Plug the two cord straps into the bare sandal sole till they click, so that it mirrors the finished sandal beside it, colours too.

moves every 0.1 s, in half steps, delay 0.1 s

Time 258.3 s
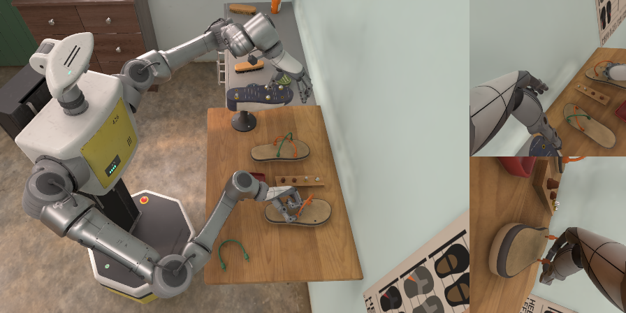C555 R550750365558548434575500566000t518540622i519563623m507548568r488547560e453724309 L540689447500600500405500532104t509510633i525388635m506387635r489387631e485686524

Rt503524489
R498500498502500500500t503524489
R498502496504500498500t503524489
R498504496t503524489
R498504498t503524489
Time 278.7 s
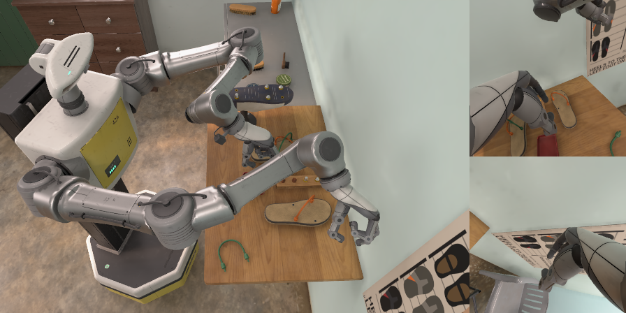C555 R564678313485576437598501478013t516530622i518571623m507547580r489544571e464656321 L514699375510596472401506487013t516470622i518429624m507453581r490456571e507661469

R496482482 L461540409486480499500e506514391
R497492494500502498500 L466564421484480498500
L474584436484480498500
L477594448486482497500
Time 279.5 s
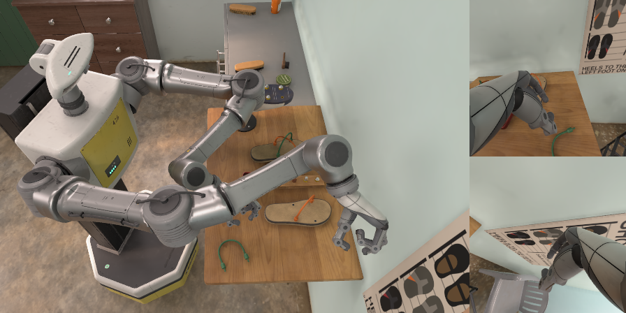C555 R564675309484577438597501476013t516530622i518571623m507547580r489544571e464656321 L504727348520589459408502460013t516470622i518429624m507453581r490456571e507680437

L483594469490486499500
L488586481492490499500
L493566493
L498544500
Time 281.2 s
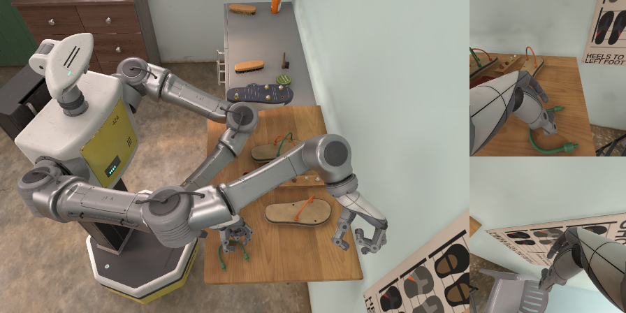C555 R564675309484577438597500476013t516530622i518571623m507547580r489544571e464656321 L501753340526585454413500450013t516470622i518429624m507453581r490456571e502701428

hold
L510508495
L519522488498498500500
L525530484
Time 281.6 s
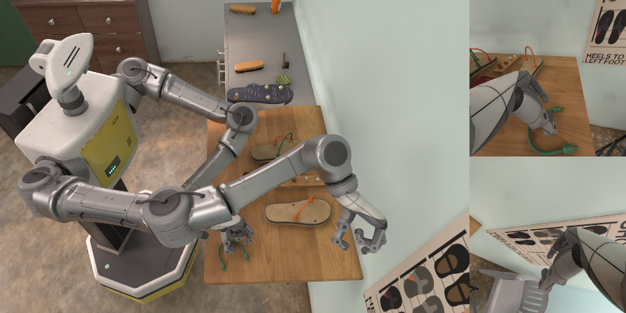C555 R564675310484577438597500476013t516530622i518571623m507547580r489544571e464656321 L503755339526585454413500450013t516470622i518429624m507453581r490456571e502702428

L521532484
L511530491
L504524496e494524503
L500512500e496520504
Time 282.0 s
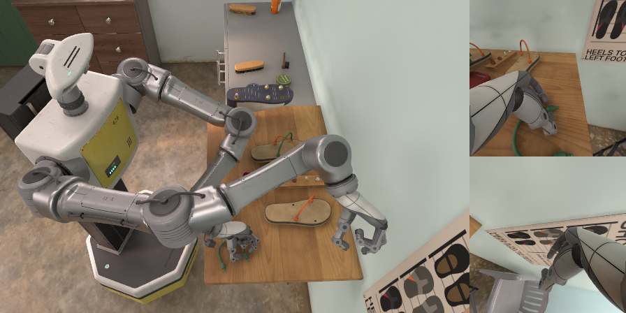C555 R564675310484577438597501476013t516530622i518571623m507547580r489544571e464656321 L507761336526585454414500450013t516470622i518429624m507453581r490456571e501705427

hold
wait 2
L498500502t500499500i500501500
L498502502t501496500i501505500
hold
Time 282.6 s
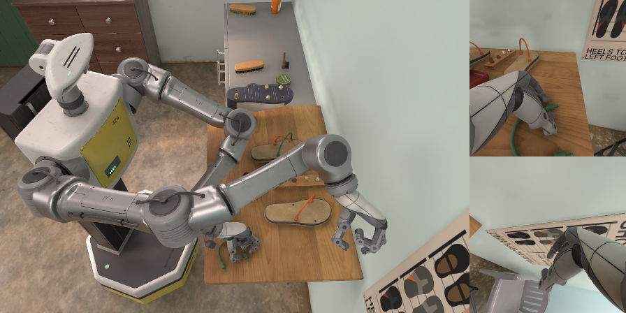C555 R564675310484577438597500476013t516530622i518571623m507547580r489544571e464656321 L507762336526585454414500450013t516470622i518429623m507453581r490456571e500707427

Lt500496500i500505500
Lt500496500i500504500
Li500504501
Lt500496501i500504501
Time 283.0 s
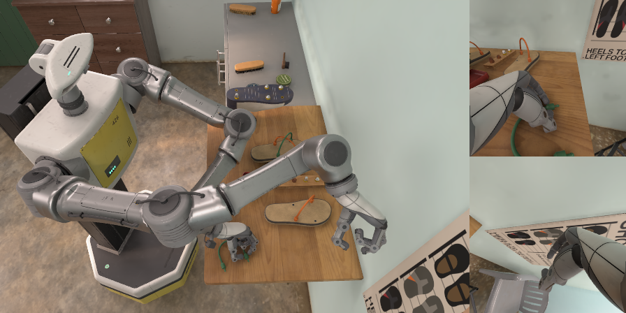C555 R564675310484577438597500476013t516530622i518571623m507547580r489544571e464656321 L507762336526585454414500450005t517465622i519435623m507453580r490456571e500708427

Lt500496501i500504501
Lt500497499i501504498
Lt501488495i503513493m500500497r500500497
R498498500 Lt502479490i504521486
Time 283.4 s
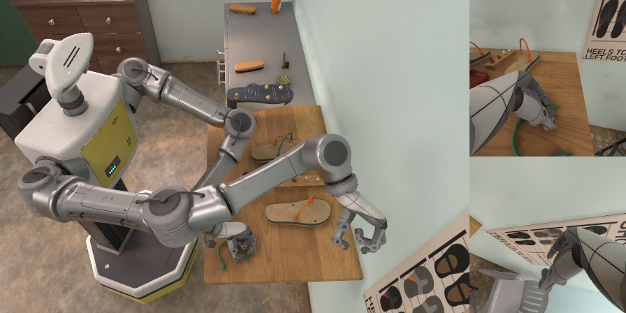C555 R564675310484577438597500476013t516530622i518571623m507547580r489544571e464656321 L507762336526585454414500450001t517463622i519438624m507453580r490456571e500708427

Lt502476489i504523485m500500496r500500497
Lt503476489m500500497r500500497
L500498500t502475489i503521487m500500497r500500497
L500488500t503475489m500500497r500500497
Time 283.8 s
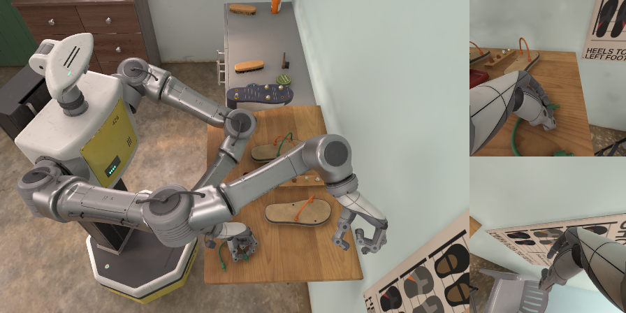C555 R564675310484577438597501476013t516530622i518571623m507547580r489544571e464656322 L507763336526585454414499450000t518462622i520440622m507453576r490456567e500708427

L500474502502502500500t502478491i503520489m500500497r500500497
L506462503512506499500t501483493i502515492m500500497r500499497
L513456505522510498500t501489496i501510496m500500497r500499497
L517450506528514497500t501488496m500500497r500499497e509438493
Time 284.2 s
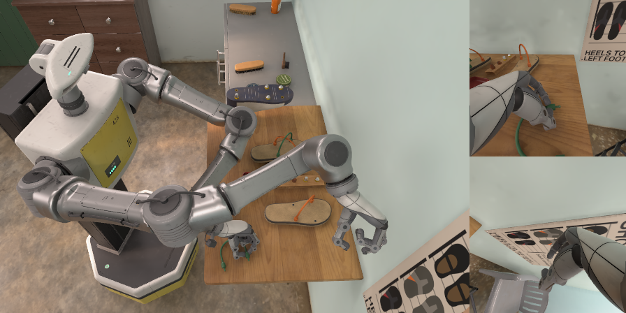C555 R564675310484577438597501476013t516530622i518571623m507547580r489544571e464656322 L508757337526587458412503452000t518462622i522440623m507453572r490456563e501705427

L519448508530516499500t501488496m500500497e507436489
L517450506530514499500t501487495i502512494m500499498r499499499e505438493
L515456507526512500500t501488495r499498499
L513466505520510498500t501487495m500499499
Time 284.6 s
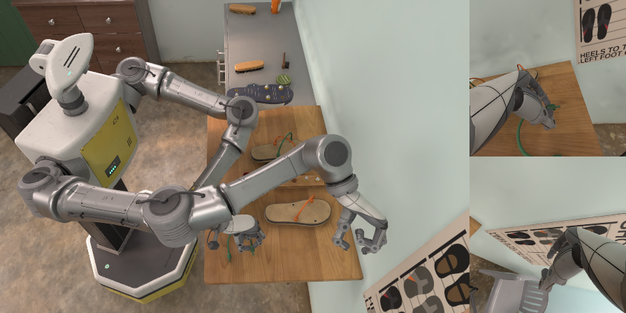C555 R564675310484577438597501476013t516530622i518571623m507547580r489544571e464656322 L512748339523594474408513463000t517462623i520440623m507452568r489454560e502692425

L509476505514506499500t501487495
L502486504508502499500t501487495
Lt501487495
L498498500t501487495
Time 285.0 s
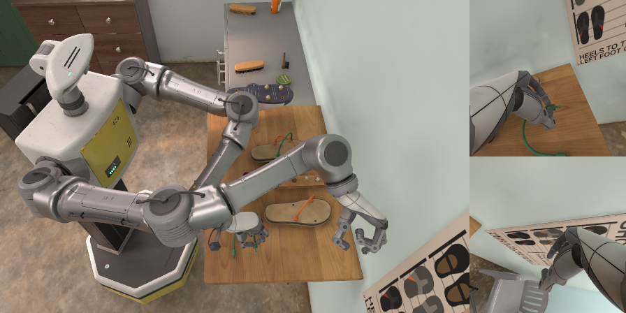C555 R564675310484577438597500476013t516530622i518571623m507547580r489544571e464656322 L513744340523596482407516468000t517462623i520440623m507452568r489453560e502686424

Lt501487495
Lt501487495
Lt501487495
Lt501487495
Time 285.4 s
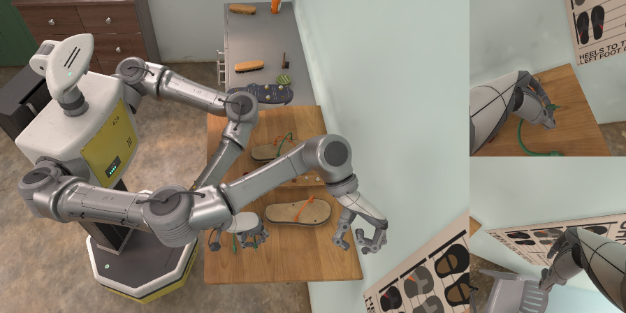C555 R564675310484577438597500476013t516530622i518571623m507547580r489544571e464656322 L513744340523596482407516468000t517462623i520440623m507452568r489453560e502686424

Lt501487495
Lt501487495
Lt501487495
Lt501487495
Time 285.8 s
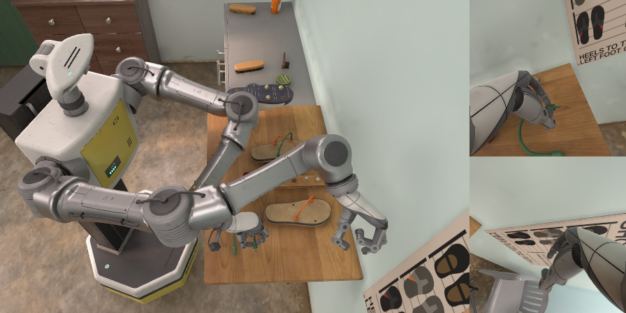C555 R564675310484577438597500476013t516530622i518571623m507547580r489544571e464656322 L513744339523596482407516468000t517462623i520440623m507452568r489453560e502686424

L500496502500502500500t501487495
L505488506506504499500t501487495
L513480509514506499500t501487495
L521468512522510498500t501487495
L530460515528514497500t501487495e500450502
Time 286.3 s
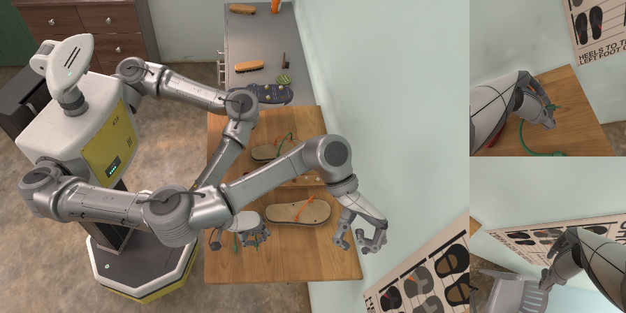C555 R564675310484577438597500476013t516530622i518571623m507547580r489544571e464656322 L516741341523597488406519472000t517462623i520440623m507452568r489453560e502682424

L534458519530516497500t501487495e496434496
L536460521532514495500t501487495e491424495
L536466521532514495500t501486495i501512494e492438499
L540470522532516497500t502483493i502515492
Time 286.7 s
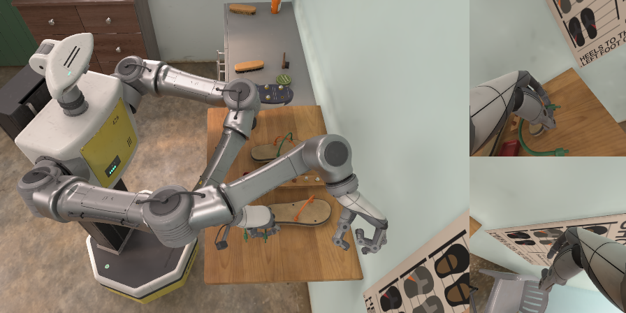C555 R564675310484577438597500476013t516530622i518571623m507547580r489544571e464656321 L522735345525597504404525486000t517462623i520440623m507452568r489453560e502671424

L543480526530516497500t501484494i502514493
L545486528530516495500t501486495i502512494
L547488528532514495500t502483493i503515492
L547490526532514497500t502480491i504517490
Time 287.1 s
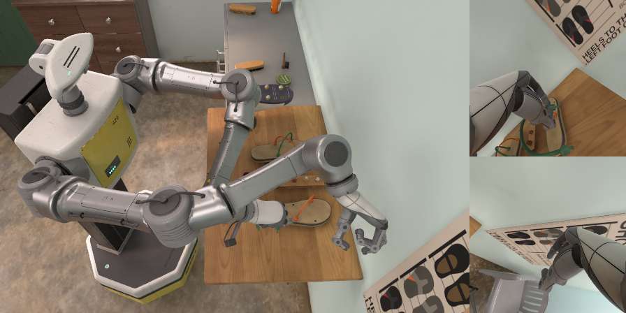C555 R564675310484577438597500476013t516530622i518571623m507547580r489544571e464656321 L532730350529593523404529503000t517462623i519440623m507452568r489453560e501664425

L547490528532516497500t502478490i504519488
L545492528530516495500t503476489i505521487e498488502
L545492530530516495500t503474487i505523485e498488502
L547492530530516495500t503474487e498490502
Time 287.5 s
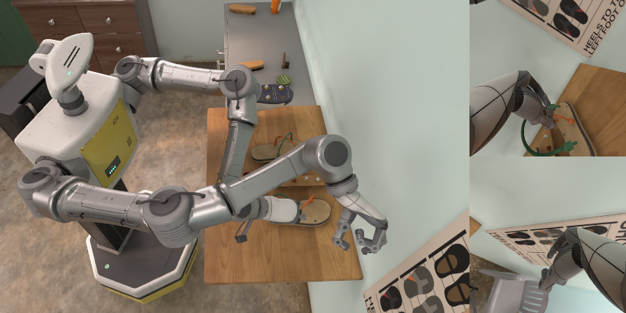C555 R564675309484577438597500476013t516530622i518571623m507547580r489544571e464656321 L542728356535585540406529520000t518462623i519441623m507452568r489453560e500660426

L547490530532516495500t503474487e500496504
L545490528532516497500t503474487e505508506
L545486528530516497500t503474487
L543486528530514495500t503474487
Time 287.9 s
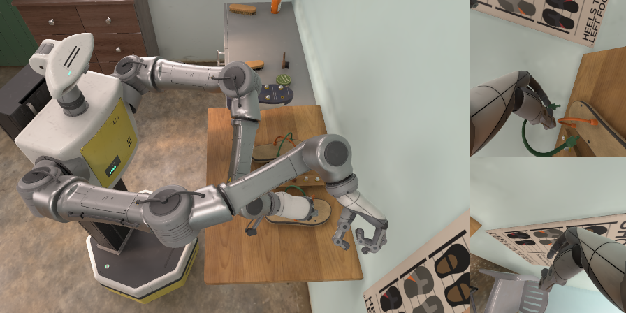C555 R564675310484577438597500476013t516530622i518571623m507547580r489544571e464655321 L553726362542573554410525537000t518462623i519441623m507452568r489453560e501659427

L539484526528514495500t503474487
L532484523524512496500t503474487
L524486518518510496500t503476488i505522486
L515492511512506499500t502481492i503517491m500499499
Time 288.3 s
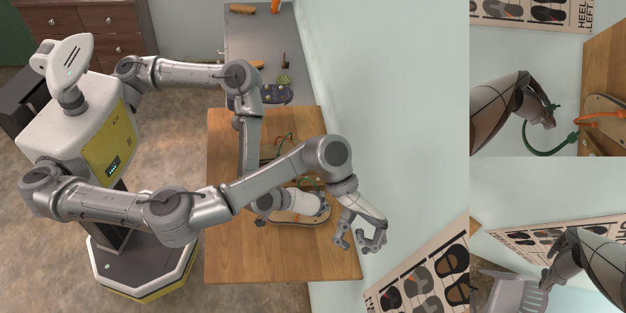C555 R564675310484577438597500476013t516530622i518571623m507547580r489544571e464656321 L562723368550560563415518550000t518461623i519441623m507452568r489453560e501657429

L507496505506504499500t501487495i502512494r500500499
Lt501488495
L498498502t501487495r501500500
Lt501487495m500500501r500500501
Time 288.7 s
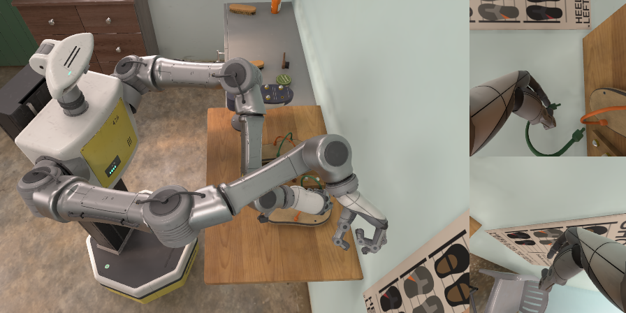C555 R564675310484577438597500476013t516530622i518571623m507547580r489544571e464656321 L564722369552556565417516554000t518462623i519441623m507451567r489453559e501657430

hold
Lt501487495
Lt501487495
L498496500502500502500t501487495
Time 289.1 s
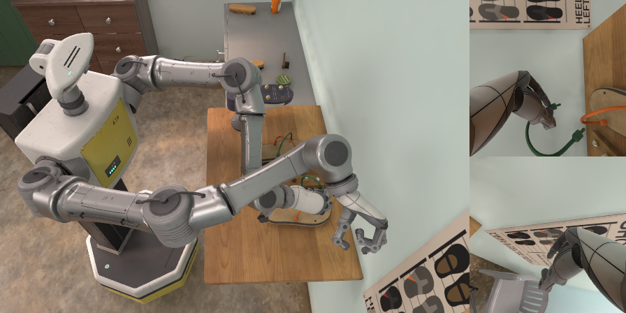C555 R564675310484577438597500476013t516530622i518571623m507547580r489544571e464656321 L564722369552556564417516554000t518462623i519441623m507451567r489453560e501657430

L500496496511498505500t501487495
L501498492517498508500t501487494
L501506492521498510500t501487494
L501516492521498510500t501487495
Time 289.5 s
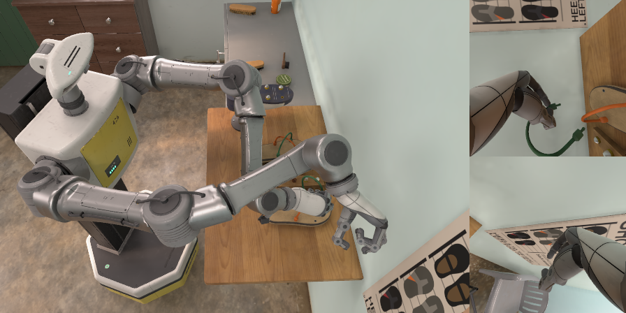C555 R564675310484577438597500476013t516530622i518571623m507547580r489544571e464656321 L565722369550553569416509554000t518462623i519441623m507451567r489453560e500657427

L500534496t501487495e495532468
L498548498504500502500e498534478
L502552498t501487495
L506548495t501487495
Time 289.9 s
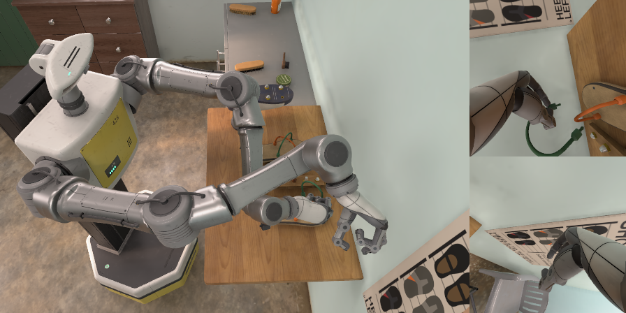C555 R564675309484577438597500476013t516530622i518571623m507547580r489544571e464656321 L565728368547548574415500553000t518462623i519441623m507451567r489453560e499662421

L508542495t501487495
L504538496t501487494
L500536498t501487494
L498536500t501487495
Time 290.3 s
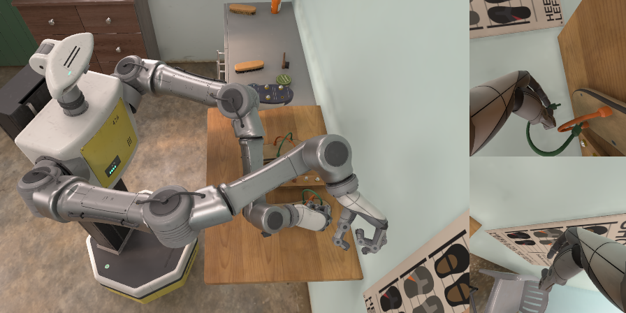C555 R564675309484577438597500476013t516530622i518571623m507547580r489544571e464655321 L567738366547548574415500553000t518462623i519441623m507451567r489453560e499669418

L498536500t501487495
L498534498t501487495
L498528496t501487495
L497520494t501487494e493520487
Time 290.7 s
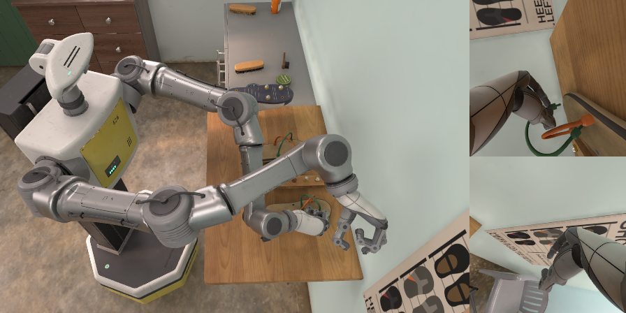C555 R564675310484577438597500476013t516530622i518571623m507547580r489544571e464655321 L567746366547548574415500553000t518462623i519441623m507451567r489453560e499676417

L498510498t501487494
L498502498t501487495
Lt501487495
hold
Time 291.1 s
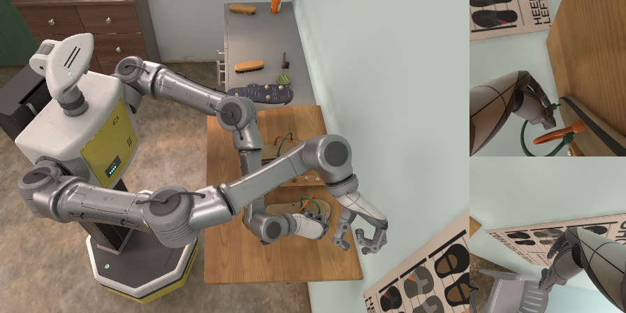C555 R564675309484577438597500476013t516530622i518571623m507547580r489544571e464656321 L567749365547548574415500553000t518462623i519441623m507451567r489453560e498678415

Lt501487495
Lt501487495
L498498502t501487494
L498500502t501487494
L498502502502502498500t501487495
L498504502t501487495
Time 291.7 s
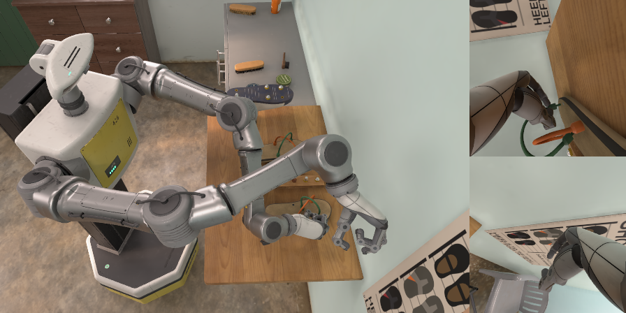C555 R564675310484577438597500476013t516530622i518571623m507547580r489544571e464656321 L567749365547548574416500553000t518462623i519441623m507451567r489453560e498678415

L498504502e502522502
L498504502t501487495e507532505
L498506502t501487495e502528504
L496508502t501487494e500522498
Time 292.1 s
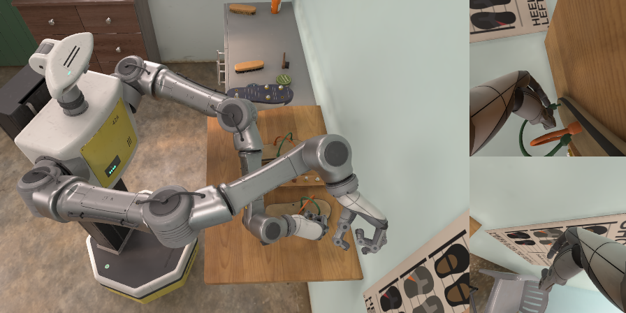C555 R564675309484577438597500476013t516530622i518571623m507547580r489544571e464655321 L567750365548547574416501554000t518461623i519441623m507451567r489453560e499681416

L498504502t501487494
Lt502486494i503513493
Lt502483493i503515492
Lt502481492i503518490
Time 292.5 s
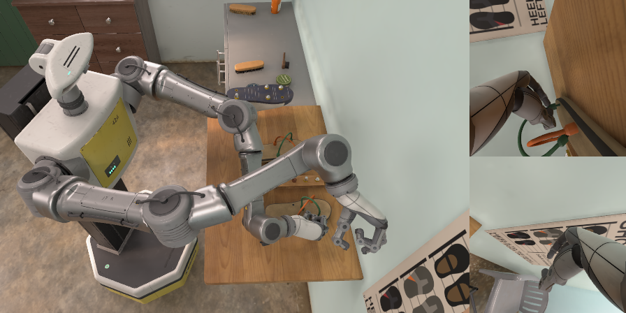C555 R564675310484577438597500476013t516530622i518571623m507547580r489544571e464655321 L567751365548547574416501554000t518461623i520441623m507451567r489453560e499683416

Lt503478490i501520488
L496502502t503475488i504522486
Lt503473486i505524484
Lt503473486
